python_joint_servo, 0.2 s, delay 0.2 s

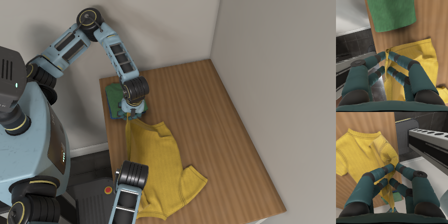R joints 121 69 -112 138 -64 78 77, 300 -161 189, -14 24 -96, -96 18 19, 0, tips 17 -3 130, 19 11 132, -19 0 129, -19 -16 129. L joints 114 33 -109 115 -69 93 64, 364 133 178, -15 24 -96, 96 -18 -19, 0, tips 19 -2 128, 19 -17 129, -19 -20 129, -19 -5 128. Torso joints 667. Base. Camera 349 -473 1033, 15 55 -82, 97 -26 1
right.servo_j([2.118, 1.197, -1.955, 2.401, -1.113, 1.353, 1.336])
right.gripper.move(0.000)
right.move_thumb(0.017, -0.003, 0.130)
right.move_index(0.019, 0.011, 0.132)
right.move_middle(-0.019, 0.000, 0.129)
right.move_ring(-0.019, -0.016, 0.129)
left.servo_j([1.998, 0.581, -1.901, 2.002, -1.196, 1.625, 1.115])
left.gripper.move(0.000)
left.move_thumb(0.019, -0.002, 0.128)
left.move_index(0.019, -0.017, 0.129)
left.move_middle(-0.019, -0.020, 0.129)
left.move_ring(-0.019, -0.005, 0.128)
torso.move(0.667)
base.move(0.000, 0.000, 0.000)

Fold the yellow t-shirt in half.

right.servo_j([2.086, 1.119, -1.959, 2.374, -1.075, 1.363, 1.324])
right.gripper.move(0.001)
right.move_thumb(0.019, 0.032, 0.101)
right.move_index(0.019, -0.039, 0.082)
right.move_middle(-0.019, -0.041, 0.083)
right.move_ring(-0.019, 0.031, 0.090)
left.servo_j([1.963, 0.648, -1.922, 2.073, -1.180, 1.589, 1.158])
left.move_thumb(0.019, -0.031, 0.102)
left.move_index(0.019, 0.030, 0.091)
left.move_middle(-0.019, 0.028, 0.093)
left.move_ring(-0.019, -0.042, 0.084)
